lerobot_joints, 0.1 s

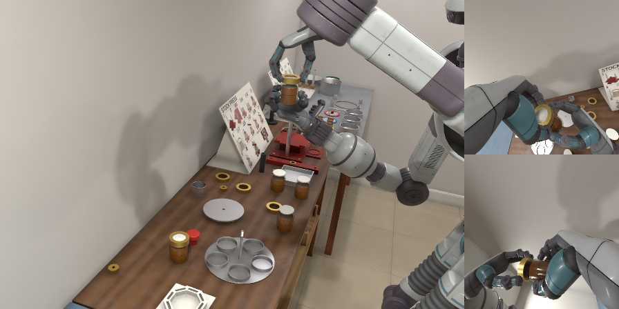R joints 20 14 -15 123 120 -25 34, 554 -11 447, -12 70 70, 99 17 0, 49, tips 21 24 153, 34 93 154, 9 93 154. L joints 139 30 -97 123 84 -97 111, 553 -3 507, 0 0 -100, -93 -36 -1, 49, tips 22 -24 153, 34 -93 154, 9 -93 154. Torso joints 524. Base. Camera 307 1305 862, 27 -86 -43, -94 -33 7
{"right_j1.pos": 19.7, "right_j2.pos": 13.7, "right_j3.pos": -14.8, "right_j4.pos": 123.5, "right_j5.pos": 119.9, "right_j6.pos": -24.9, "right_j7.pos": 34.0, "right_grip.pos": 41, "right_thumb_x.pos": 21.1, "right_thumb_y.pos": 23.8, "right_thumb_z.pos": 152.9, "right_index_x.pos": 33.8, "right_index_y.pos": 92.6, "right_index_z.pos": 154.3, "right_middle_x.pos": 8.7, "right_middle_y.pos": 93.0, "right_middle_z.pos": 154.2, "left_j1.pos": 139.0, "left_j2.pos": 29.6, "left_j3.pos": -96.9, "left_j4.pos": 123.4, "left_j5.pos": 84.3, "left_j6.pos": -97.0, "left_j7.pos": 111.2, "left_grip.pos": 41, "left_thumb_x.pos": 22.0, "left_thumb_y.pos": -24.0, "left_thumb_z.pos": 153.1, "left_index_x.pos": 33.5, "left_index_y.pos": -93.2, "left_index_z.pos": 154.4, "left_middle_x.pos": 9.5, "left_middle_y.pos": -93.4, "left_middle_z.pos": 154.5, "t1.pos": 524.0, "forward.pos": 0.0, "left.pos": 0.0, "turn_left.pos": 0.0}

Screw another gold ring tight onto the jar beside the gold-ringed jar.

{"right_j1.pos": 19.8, "right_j2.pos": 13.7, "right_j3.pos": -14.8, "right_j4.pos": 123.5, "right_j5.pos": 120.0, "right_j6.pos": -24.9, "right_j7.pos": 34.0, "right_grip.pos": 28, "right_thumb_x.pos": 24.1, "right_thumb_y.pos": 57.8, "right_thumb_z.pos": 143.9, "right_index_x.pos": 31.8, "right_index_y.pos": 73.6, "right_index_z.pos": 150.3, "right_middle_x.pos": 8.7, "right_middle_y.pos": 74.0, "right_middle_z.pos": 149.3, "left_j1.pos": 136.6, "left_j2.pos": 36.0, "left_j3.pos": -94.5, "left_j4.pos": 126.1, "left_j5.pos": 80.3, "left_j6.pos": -85.8, "left_j7.pos": 90.4, "left_grip.pos": 29, "left_thumb_x.pos": 24.8, "left_thumb_y.pos": -58.5, "left_thumb_z.pos": 143.2, "left_index_x.pos": 30.9, "left_index_y.pos": -75.0, "left_index_z.pos": 150.5, "left_middle_x.pos": 9.5, "left_middle_y.pos": -78.2, "left_middle_z.pos": 150.3, "t1.pos": 523.5, "forward.pos": 0.0, "left.pos": 0.0, "turn_left.pos": 0.0}
